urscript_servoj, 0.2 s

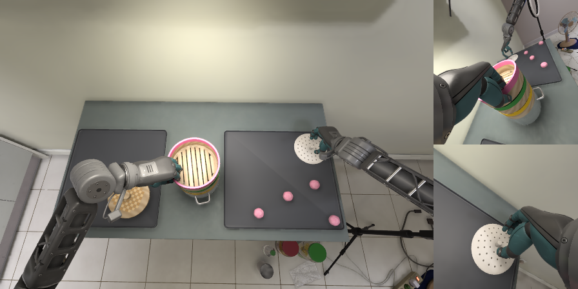R joints 34 67 -69 95 31 -33 56, 514 -391 56, 0 0 -100, 100 -1 0, 44, tips 15 17 125, 23 76 126, 6 76 125, -10 40 66. L joints -13 34 -9 136 59 -71 -33, 343 128 210, 6 -17 -98, -40 90 -18, 0, tips 16 -38 123, 21 -53 126, 4 -50 125, -13 -50 121. Torso joints 479. Base. Head 0 69. Camera 216 0 817, 36 0 -93, 0 -100 0
servoj([0.5995, 1.1699, -1.2119, 1.6594, 0.5381, -0.5756, 0.9707]) # right
rq_move(139) # right
set_thumb([0.015, 0.017, 0.125]) # right
set_index([0.023, 0.076, 0.126]) # right
set_middle([0.006, 0.076, 0.125]) # right
set_ring([-0.010, 0.040, 0.066]) # right
servoj([-0.2311, 0.5893, -0.1583, 2.3671, 1.0301, -1.2470, -0.5828]) # left
rq_move(255) # left
set_thumb([0.016, -0.038, 0.123]) # left
set_index([0.021, -0.053, 0.126]) # left
set_middle([0.004, -0.050, 0.125]) # left
set_ring([-0.013, -0.050, 0.121]) # left
set_torso([0.479])
set_base([0.000, 0.000, 0.0000])
set_head([0.0004, 1.2000])

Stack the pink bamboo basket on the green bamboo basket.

rq_move(138) # right
set_index([0.023, 0.077, 0.126]) # right
set_middle([0.006, 0.077, 0.125]) # right
set_ring([-0.010, 0.040, 0.065]) # right
servoj([-0.2519, 0.5869, -0.1495, 2.3508, 1.0451, -1.2111, -0.6234]) # left
set_thumb([0.011, -0.069, 0.107]) # left
set_index([0.019, -0.027, 0.112]) # left
set_middle([0.005, -0.043, 0.121]) # left
set_ring([-0.011, -0.043, 0.118]) # left
